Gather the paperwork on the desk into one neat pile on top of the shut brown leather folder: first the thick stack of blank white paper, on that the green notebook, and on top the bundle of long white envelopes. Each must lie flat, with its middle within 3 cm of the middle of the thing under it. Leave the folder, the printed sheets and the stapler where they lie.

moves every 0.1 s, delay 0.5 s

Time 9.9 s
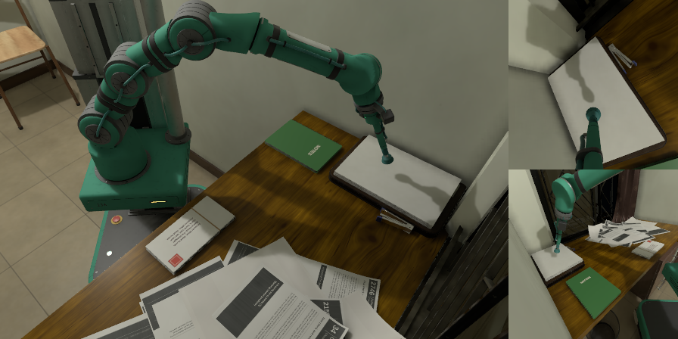C547 R596686430546589496420539455040e467594440

R462499523502499490500
R460499525503499493500
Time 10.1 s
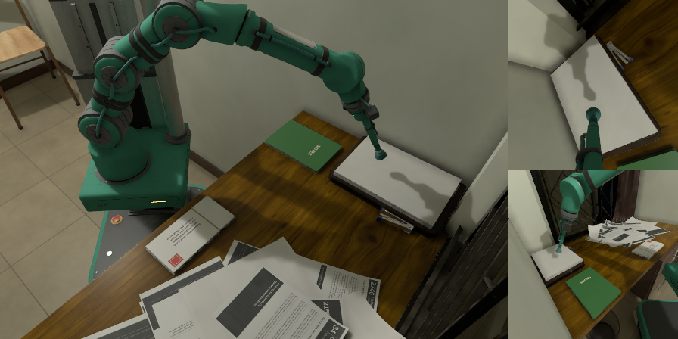C547 R589684434553585496424546455040e455585442

R459500524503499502500
R460500524503499511500
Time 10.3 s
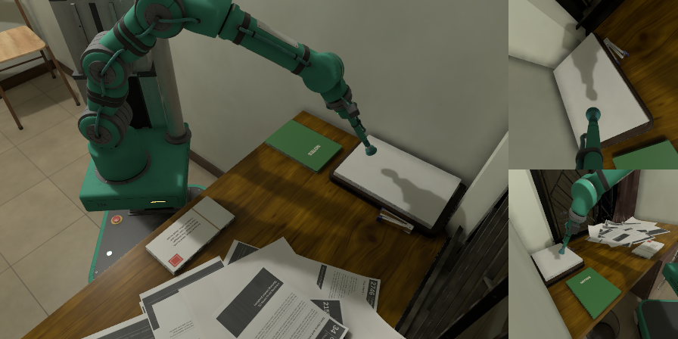C547 R582684438559580497427552455040e447581444

R462499524502500516500
R462500524501500518500
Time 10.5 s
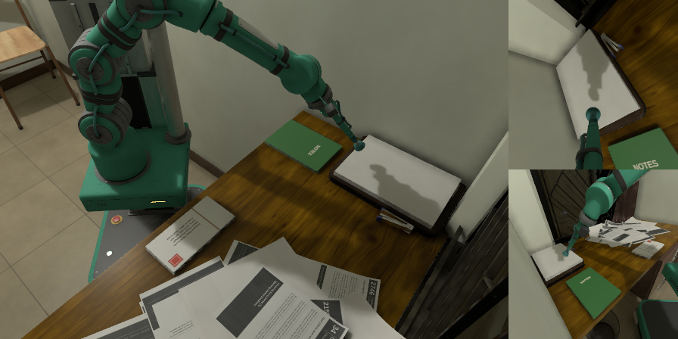C547 R574684443566575498432559456040e437577445

R462503524500500518500
R462507524499500518500
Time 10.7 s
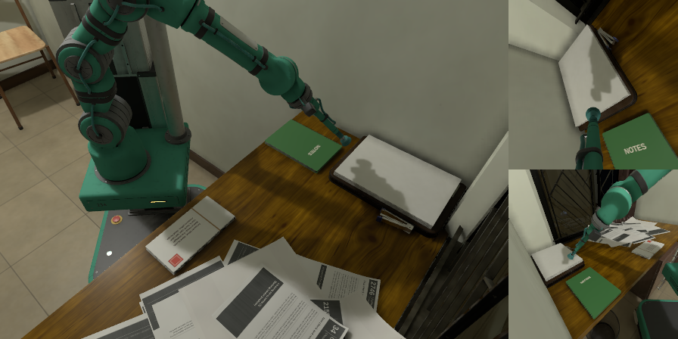C547 R567684447569572500435563457040e433576446

R466513522498500517500
R473520518498501516500
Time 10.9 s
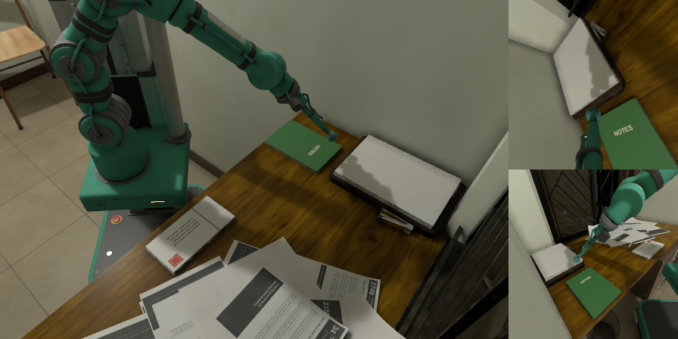C547 R558684452564577502431559458040e427574447

R484520512498501512500
R494515505499500507500
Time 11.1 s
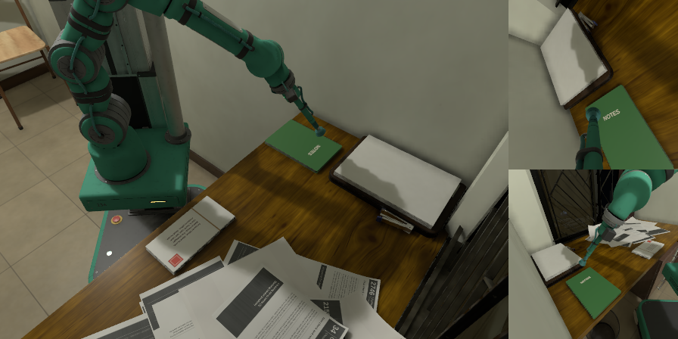C547 R548684459552586502423548458040e424572449

R498508501500500504500
R499502499
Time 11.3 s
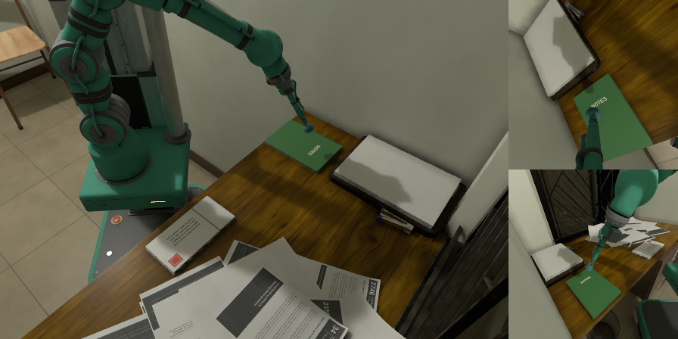C547 R539687464541591500417537458040e425572450

R499499499500500500500
hold
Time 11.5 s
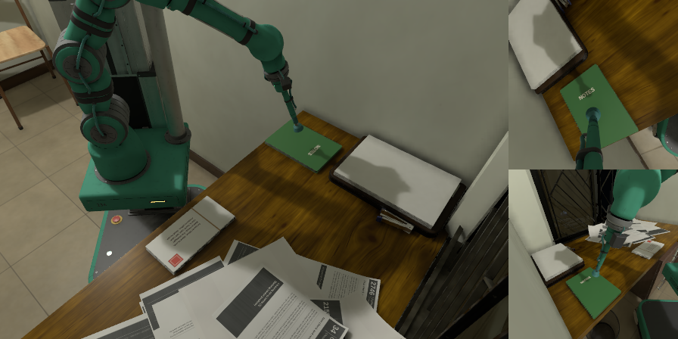C547 R535690467532595499414529458040e427572451

R500499500500500500460
R503503499
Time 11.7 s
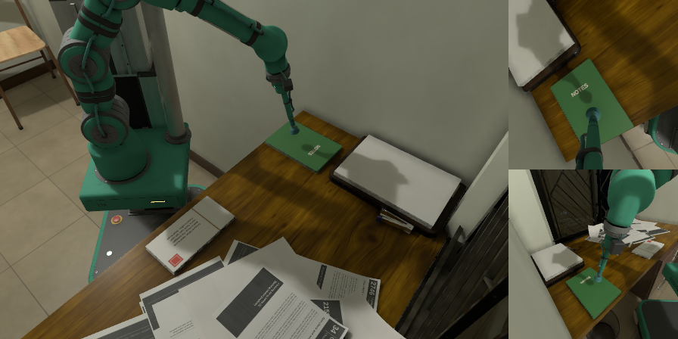C547 R534694468527596497413524457040e430573453

R506510499
R509517498
